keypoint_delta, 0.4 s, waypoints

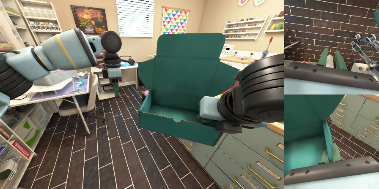R 217 227 226, 18 82 55, 95 0 -31, 9. L -120 216 394, -2 100 0, 32 0 -95, 24. Base. Head 18 30. Camera 1239, 0 50 87, 100 0 0

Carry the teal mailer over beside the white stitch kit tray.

R501500500508500498491500503 L501500500500500500500500500 B597551353
